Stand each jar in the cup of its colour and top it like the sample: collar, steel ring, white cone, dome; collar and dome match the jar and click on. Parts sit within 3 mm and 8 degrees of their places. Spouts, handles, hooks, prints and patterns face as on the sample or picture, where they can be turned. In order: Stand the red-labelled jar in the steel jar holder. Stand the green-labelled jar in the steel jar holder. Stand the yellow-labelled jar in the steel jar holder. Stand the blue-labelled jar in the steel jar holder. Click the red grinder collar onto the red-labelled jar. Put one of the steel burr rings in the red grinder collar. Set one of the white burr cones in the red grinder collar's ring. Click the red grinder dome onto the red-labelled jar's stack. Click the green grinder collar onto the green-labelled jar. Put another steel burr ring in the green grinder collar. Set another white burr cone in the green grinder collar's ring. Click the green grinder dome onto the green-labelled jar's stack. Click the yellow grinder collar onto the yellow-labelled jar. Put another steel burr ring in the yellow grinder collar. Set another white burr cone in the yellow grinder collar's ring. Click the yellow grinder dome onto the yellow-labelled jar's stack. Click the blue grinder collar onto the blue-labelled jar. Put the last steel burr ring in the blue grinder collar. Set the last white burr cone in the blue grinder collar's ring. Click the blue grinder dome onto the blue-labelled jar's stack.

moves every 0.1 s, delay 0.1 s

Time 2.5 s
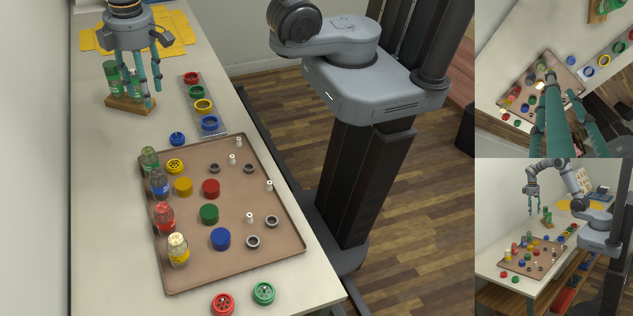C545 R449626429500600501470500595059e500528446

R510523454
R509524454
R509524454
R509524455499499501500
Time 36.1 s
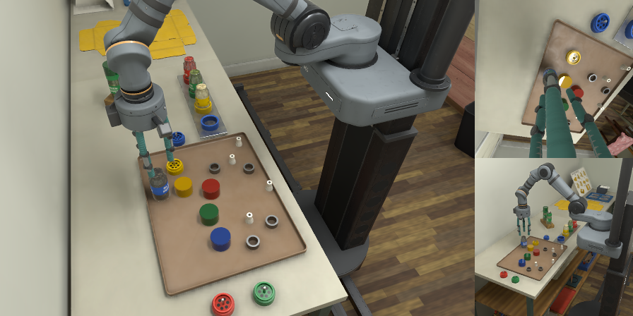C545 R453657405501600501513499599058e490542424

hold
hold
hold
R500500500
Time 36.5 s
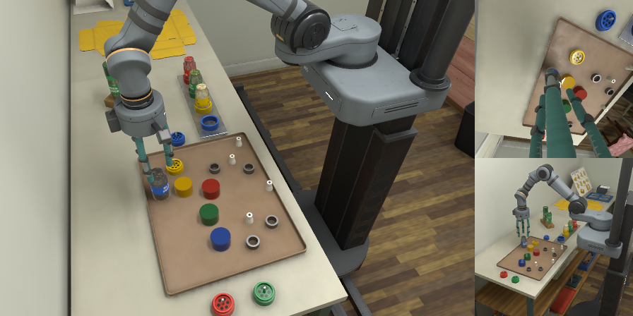C545 R452659404500600500513500599058e489543423

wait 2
R501504500
R502508500
R501513499
R500516499
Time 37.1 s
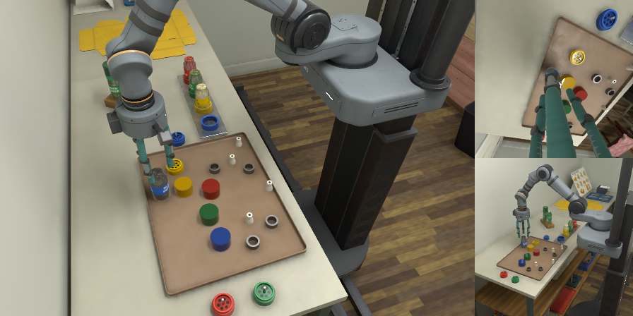C545 R452660404500600500513500599058e489544423

R500518500
R500516500
R500512500
R500508500
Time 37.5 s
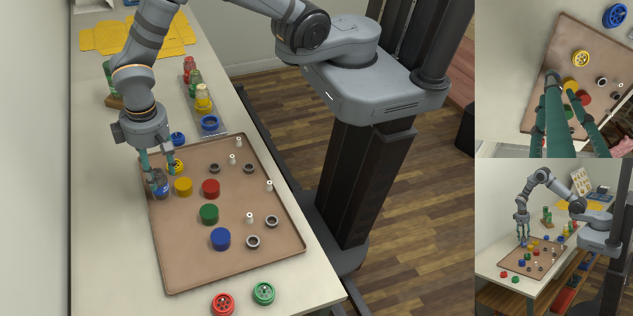C545 R453668404500600500513500599058e486548421

R500504500
hold
hold
R500500501500499500460
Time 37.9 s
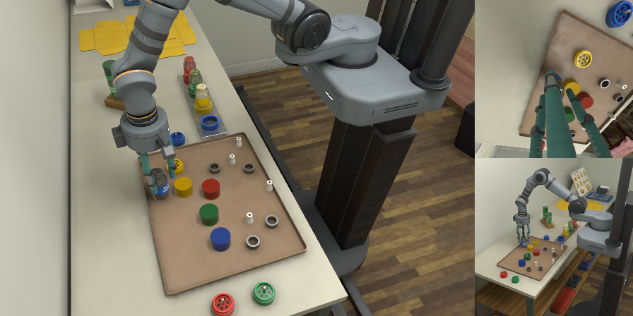C545 R453670404500600500513500599058e485550420

R500500501500499500460
R500500500500500500460
R500500500500500500460
R500500500500500500460
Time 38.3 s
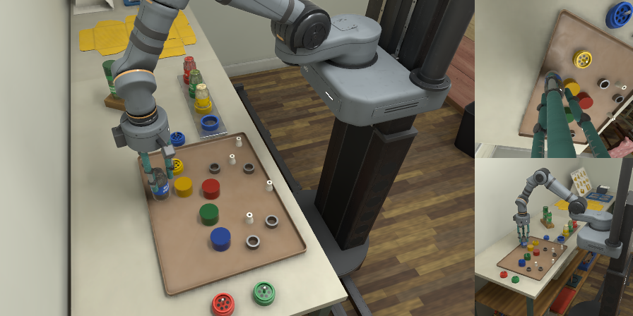C545 R453670404500600500512500599045e485549421

R500500500500500500490
R500499500500500500490
R500492500500500500490
R501483501
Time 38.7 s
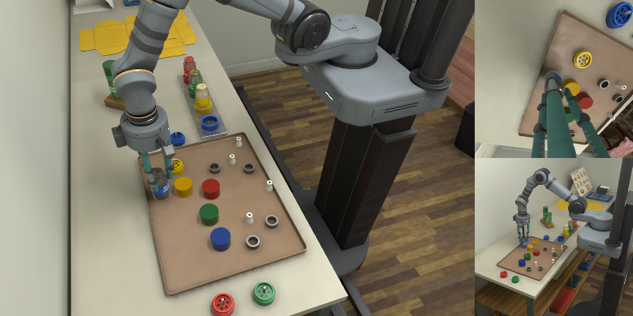C545 R453669404500600500512500599044e485549421

R503474509500498500500
R508469520500496500500
R514473533500494499500
R518481544500493499500
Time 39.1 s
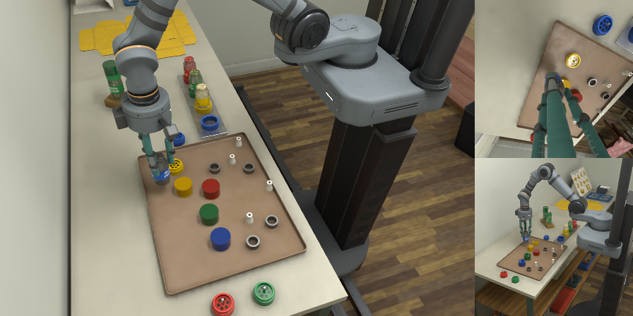C545 R455658410499600500508501600044e490541425

R520489549500493499500
R521494551501493499500
R521498551501492499500
R521500552501492499500
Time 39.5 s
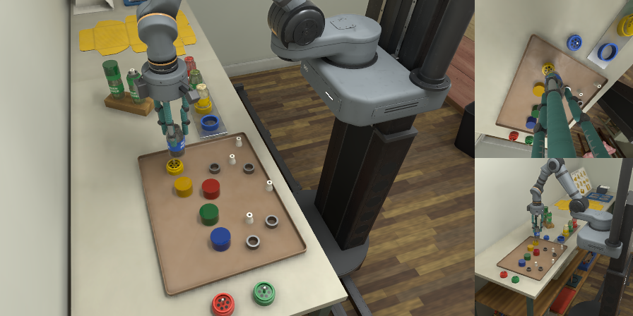C545 R463654431499600500497500600044e495532439

R521502551500493499500
R521503551500493499500
R521504550501493499500
R521506550501493499500
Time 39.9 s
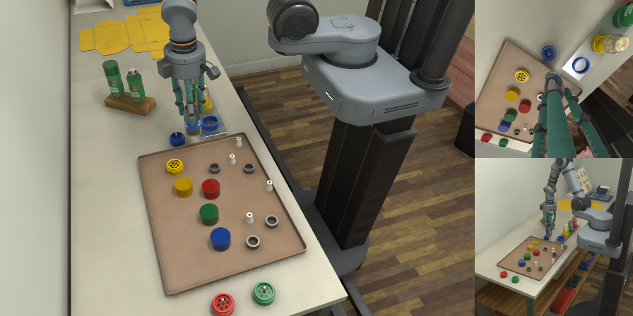C545 R472655454500600499485501599044e498528455

R520509546500493500500
R516511541500494500500e496504536
R511512528501496499500e493507529
R507512515500497499500e492507518
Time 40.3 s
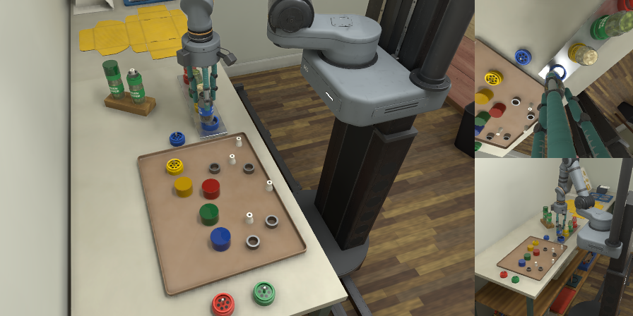C545 R480659473500600500476500597044e497528471

R503507506e495505508
R501502501e500502503
Re501500500
hold
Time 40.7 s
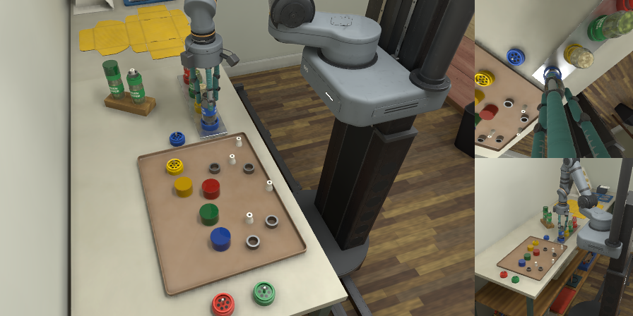C545 R481662475500600500474500597044e495531476

hold
hold
R500503500
R500507500
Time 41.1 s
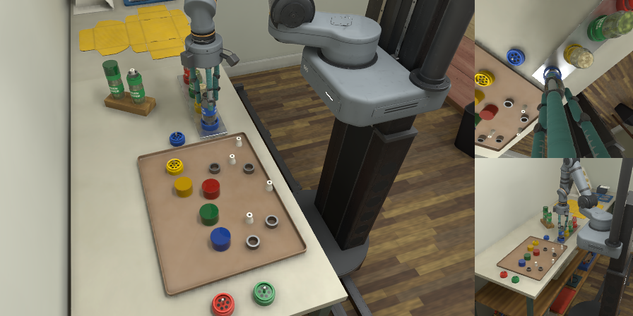C545 R481662475500600500474500597044e495531475

R500509500
R500510500
R500510500
R500509500
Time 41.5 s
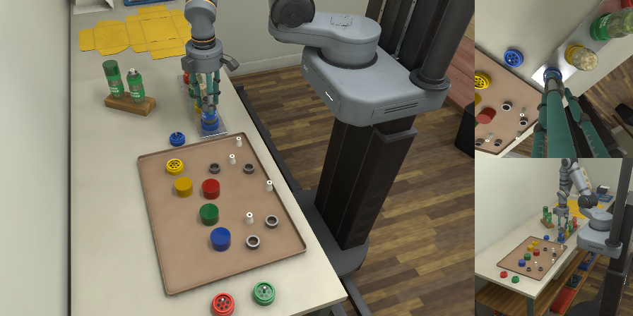C545 R481666475500600500474500597044e491534476

R499507500e497508503
R500506500e499507503
R501503501
R499502500500500500500
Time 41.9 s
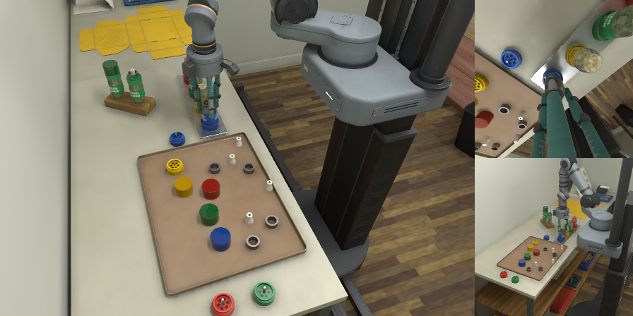C545 R481669475500600500474500597044e489537476

hold
hold
R500502500500500500510
R500502500500500500509
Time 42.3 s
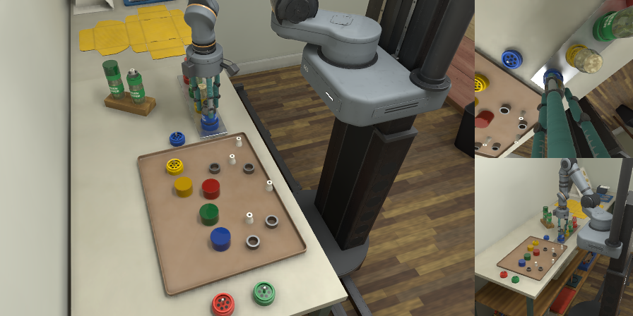C545 R481669475500600500474500597044e490537476

hold
R500500500
R500498500
R500491500
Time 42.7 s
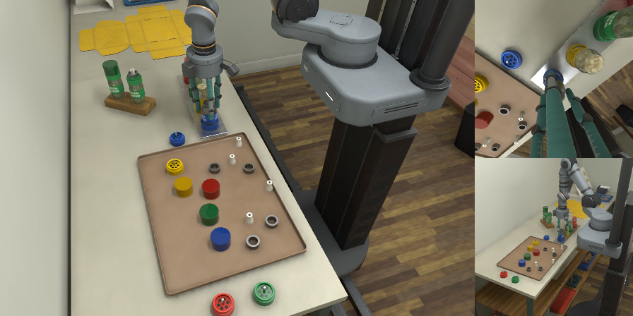C545 R481669475500600500474500597053e490537476

R500483499
R500473499e523478497
R502461499
R502455493
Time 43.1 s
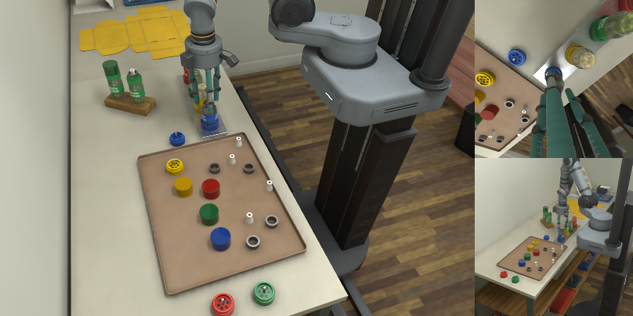C545 R480660475500600500474500597053e495531476

R502456479
R503470464
R504487452501499499500
R505501446
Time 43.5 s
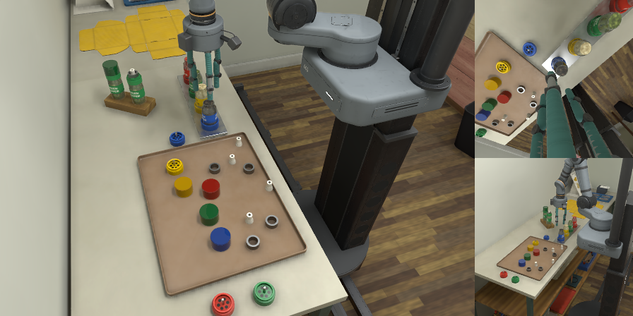C545 R482644461500600500474500596053e514521467

R505507445
R505509445
R505509446499499500500
R505509447
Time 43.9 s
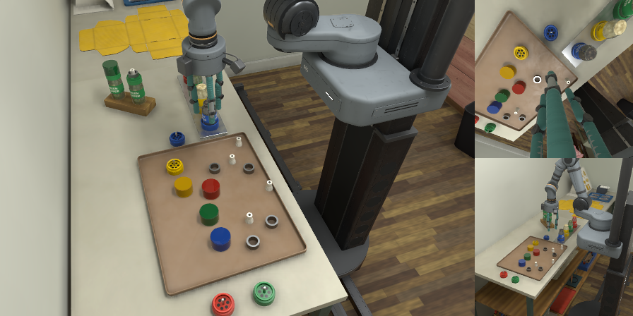C545 R484647440500600501473499596053e512522454

R505510447
R505510447
R505509446499499500500
R505509446
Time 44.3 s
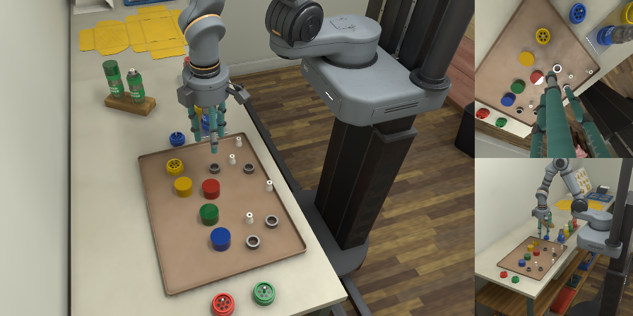C545 R487652417501600501473499596053e509525436

R505509447
R505509447
R505509447499499501500
R505509447
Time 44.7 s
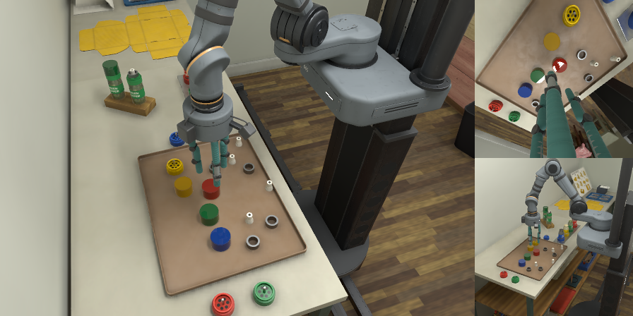C545 R489656394501600501472499596053e509531419

R505509447
R504510447
R504510447499499500500
R505509446
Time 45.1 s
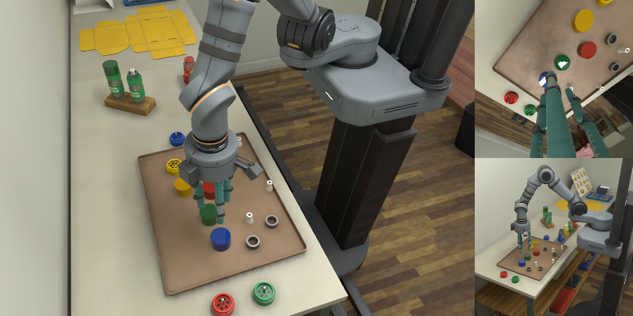C545 R491660371500600501471499596053e512538402

R505509447
R505510447
R504510447499499501500
R504513449
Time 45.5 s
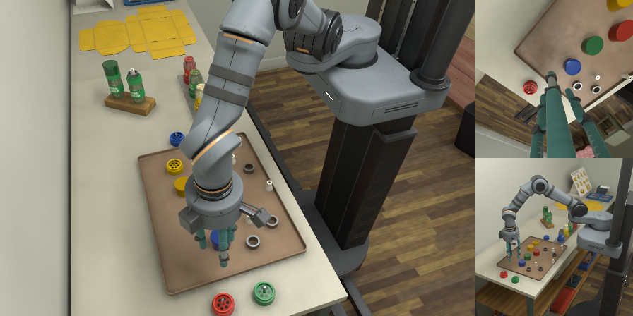C545 R494664348501600501470499595053e514549387

R504517454
R502518466
R500517480
R499512492
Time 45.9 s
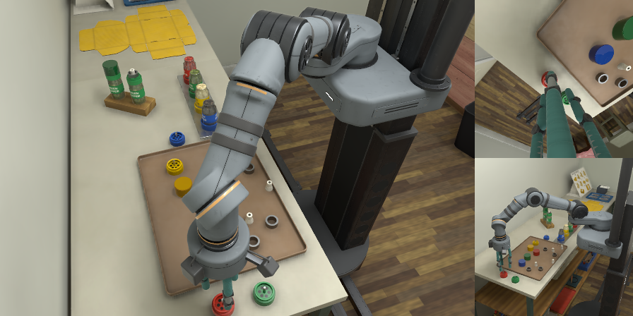C545 R496671331500600501469499595053e517563375

R499505498
hold
hold
hold
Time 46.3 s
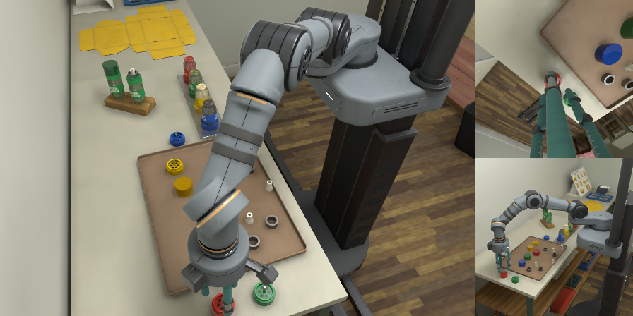C545 R496673330500600500469500595053e517567374

R500500500
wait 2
R500504500
R501509499
R501513499
R500515499
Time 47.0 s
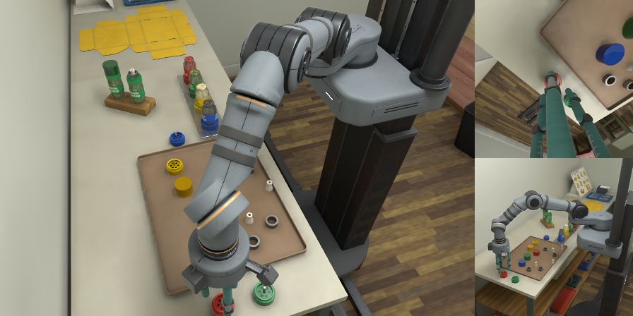C545 R496675330500600500469500595053e517568373

R499513500
R500509500
R500504500
hold
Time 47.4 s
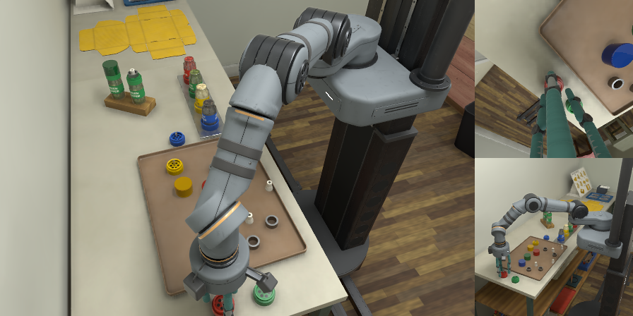C545 R496680330500600500469500595053e517572372

hold
R500500500500500500460
R500500500500500500460
R500500500500500500460
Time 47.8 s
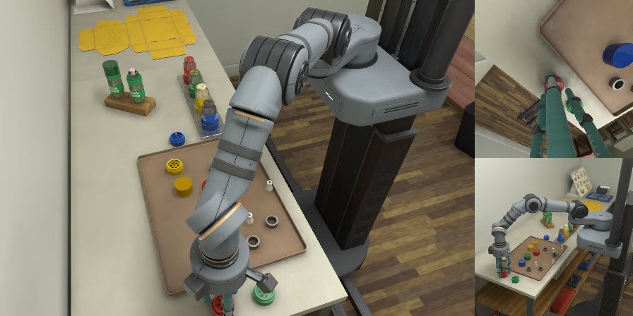C545 R496681330500600500469500595052e517572372

R500500500500500500460
R500500500500500500460
R500500500500500500490
R500499500500500500490
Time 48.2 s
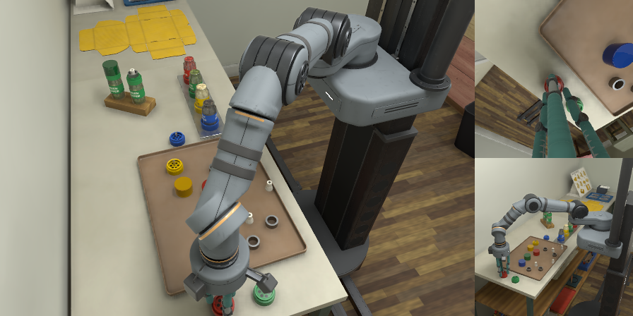C545 R496681330500600500469500595039e517572372

R500492500500500500490
R500484503
R498477515
R495476529
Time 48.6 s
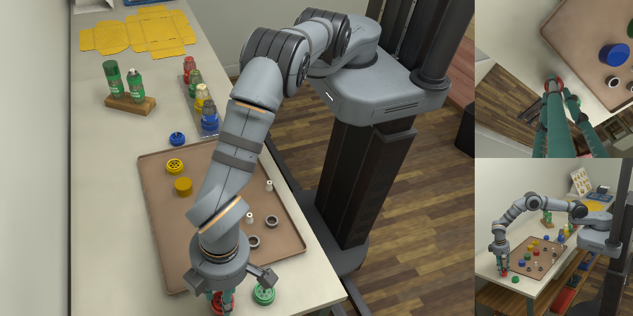C545 R496676331500600500469500595038e517569373

R493479543
R492484552
R492487555
R491489556
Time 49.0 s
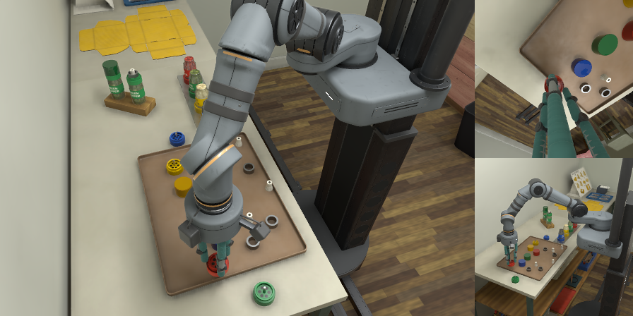C545 R492668350499600499469501595038e514553384

R492491555
R491492556
R491492556501500499500
R491492556
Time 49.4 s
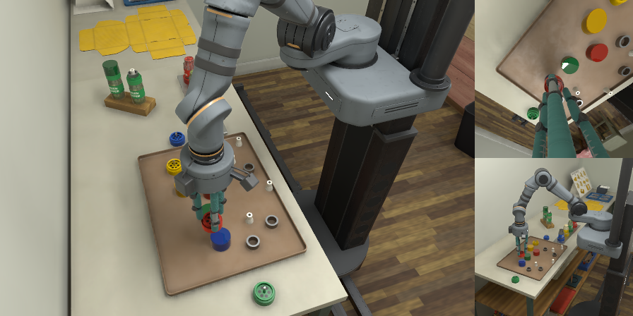C545 R488663377500600499469501595038e508540403

R492492556
R492492556
R491492555
R491492555
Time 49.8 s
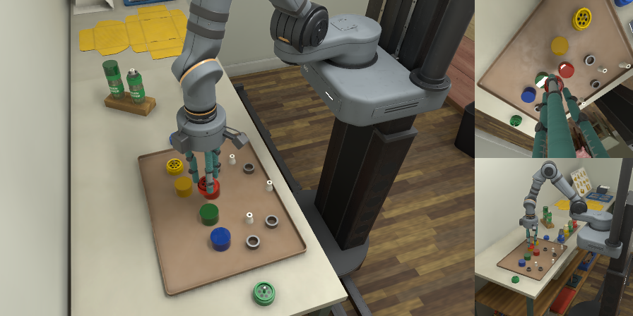C545 R484660398500600499469501595038e505535416

R491492555
R491492555
R491492556
R491493556
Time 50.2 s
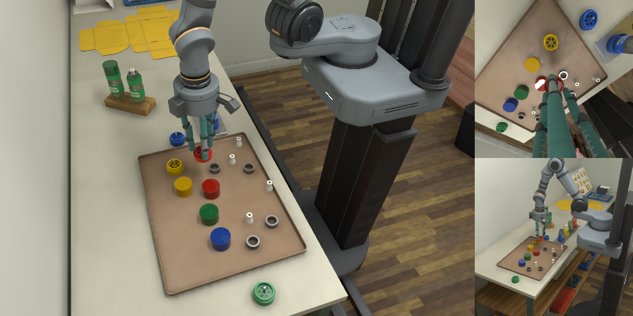C545 R480656421500600499469501595038e502530433

R491493556
R491492555
R491492555
R491492555
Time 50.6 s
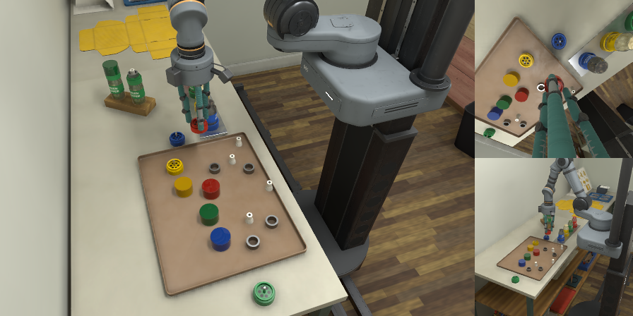C545 R476653446500600499469500595038e502527452

R491492555
R490492556
R491492556
R491492556
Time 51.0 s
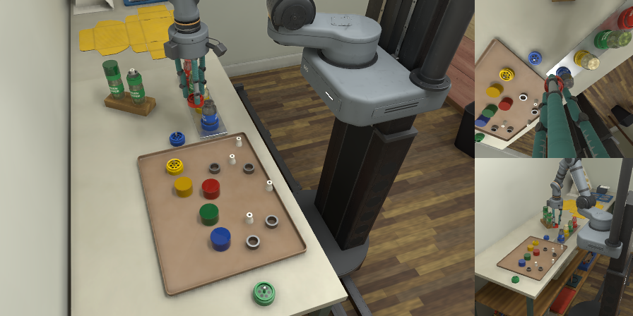C545 R472650469500600499469501595038e503526469

R491492555
R491493554
R490493555
R490493556
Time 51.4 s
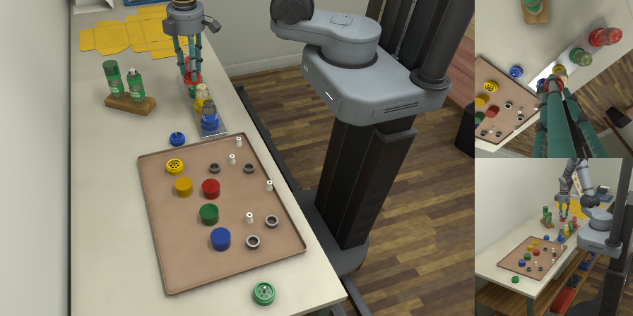C545 R468646493500600499469501595038e504526485

R491494556
R491497556
R491500556501500500500
R491504554
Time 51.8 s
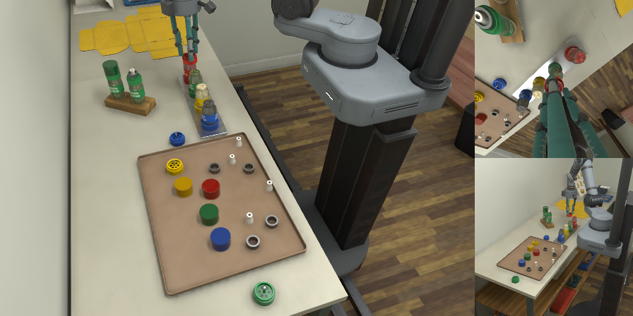C545 R463644518500600499469501595038e503529499

R492511550
R493518542
R495520526
R497518511
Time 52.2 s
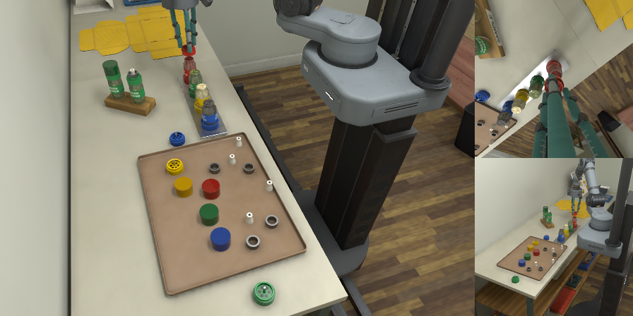C545 R460650538501600499469501595038e499538513

R499510502
R500503499
hold
hold
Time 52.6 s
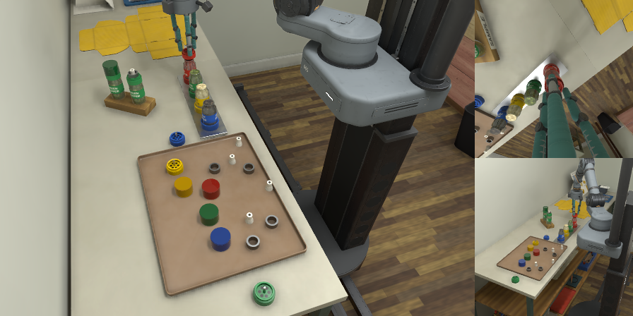C545 R460653539500600500469500595038e498541516

hold
R499503499
R499507499
R500509500
R500508500
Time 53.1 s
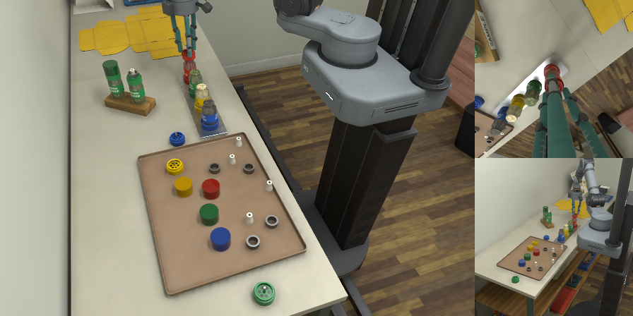C545 R460655539500600500469500595038e496542516

R500507500
R500507500
R500508500
R500509500
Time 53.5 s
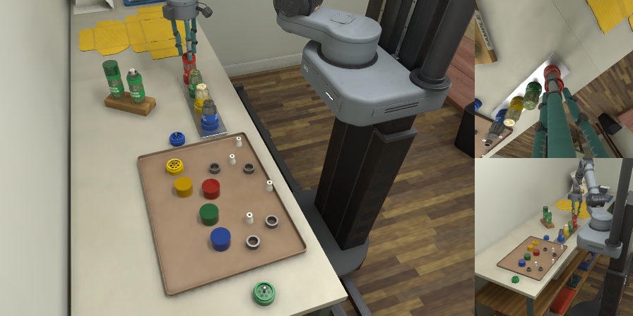C545 R460658539500600500469500595038e495543517

R500511500
R500514500
R500515500
hold
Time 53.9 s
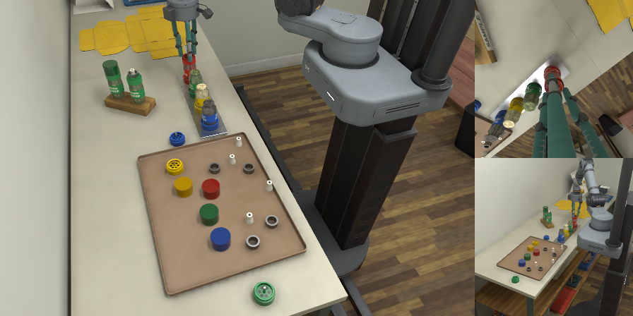C545 R460659539499600501469499595038e495544517

R500507500
R500499500
R500495500
R501493500
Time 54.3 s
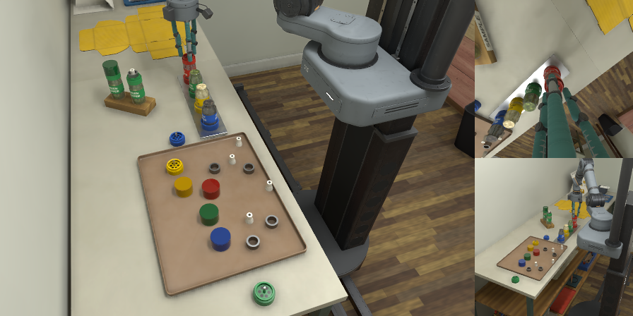C545 R459659539500600501469499595038e496543517

hold
R500498500
hold
hold
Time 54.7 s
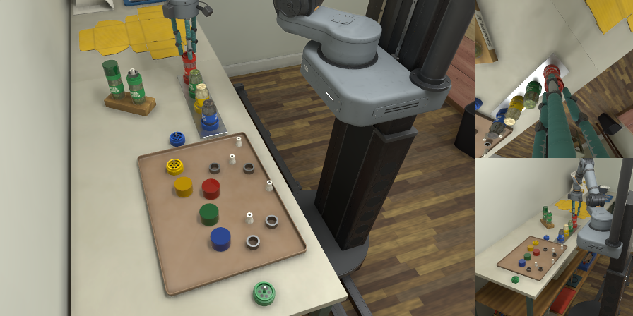C545 R460657539500600500469500595038e496542516

hold
R500501500
R500504500
R500505500
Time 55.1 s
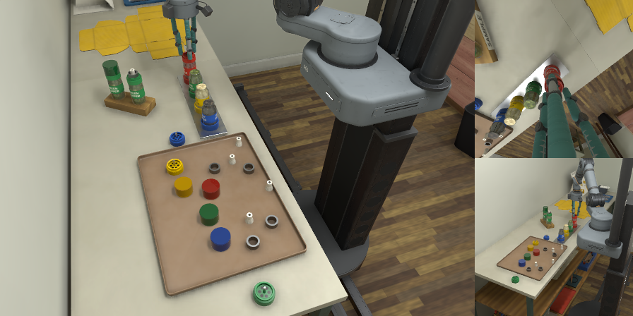C545 R460657539500600500469500595038e496542516

R500505500
hold
hold
R501501500499500499510
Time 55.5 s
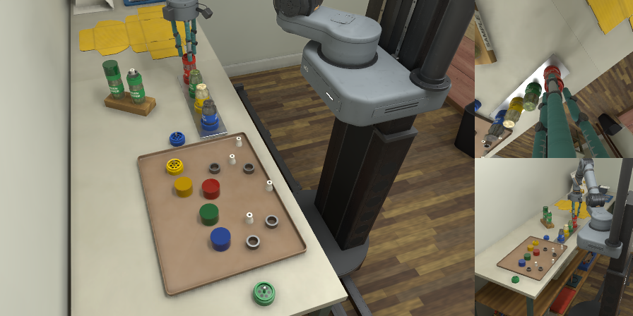C545 R459659539500600501469499595038e495543517

R500501500499500499509
hold
R500500500
R500498500
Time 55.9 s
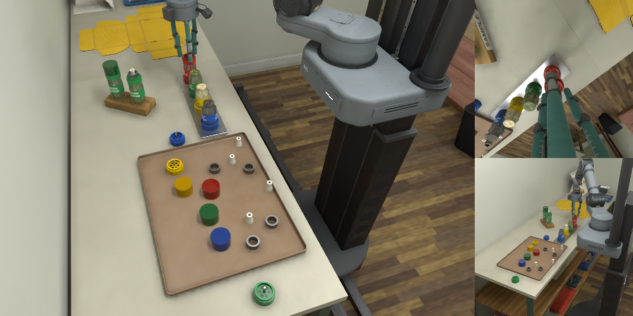C545 R460659539500600500469500595048e495544517

R500489500
R501480498
R504474485
R507475470
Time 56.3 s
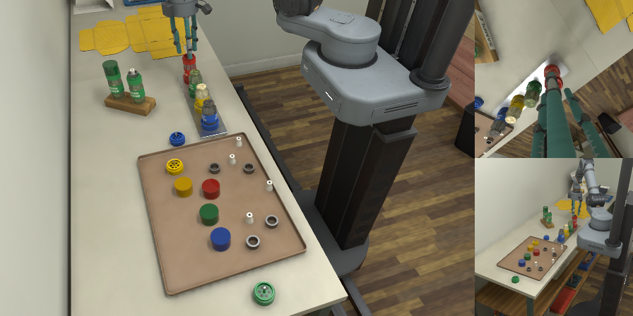C545 R460653538500600500469500595048e498539514

R509483457
R511493450500500500500
R512500448
R512503448
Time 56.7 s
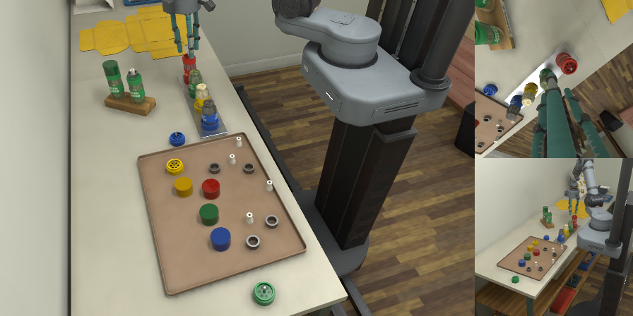C545 R464647522499600500469500595048e502532504

R512505447
R512506448
R512506448
R512507448
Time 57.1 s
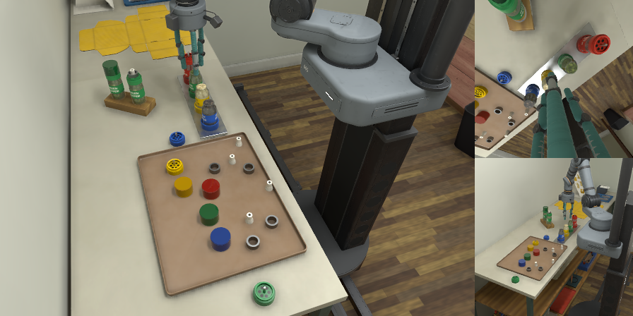C545 R469649499500600500469499595048e503527490

R513508448
R512507448
R512507448
R512508448
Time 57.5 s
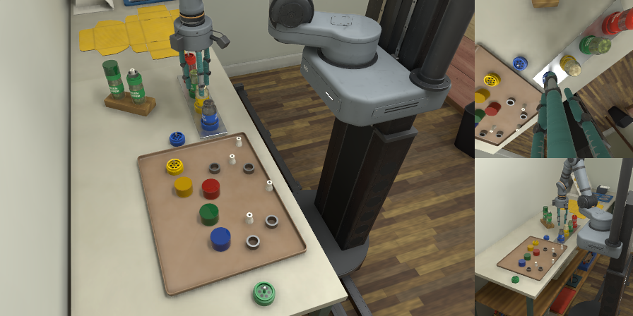C545 R474652477500600501469499595048e502526475

R512510448
R512511449
R512513450
R512516450
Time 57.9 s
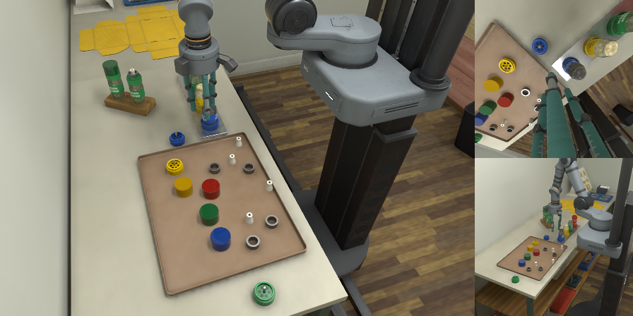C545 R480656455500600501469499595048e500527458

R511522452e489516460
R510526456e488521463
R508528468e488523468
R505528477
